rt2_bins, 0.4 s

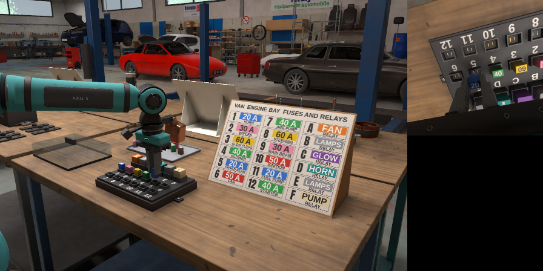R 467 -208 87, 1 0 -100, -3 100 0, 19. Base. Camera -164 -961 483, 72 63 -28, 65 -76 -1

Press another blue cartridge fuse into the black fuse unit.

0 128 129 128 129 128 128 255 128 128 128
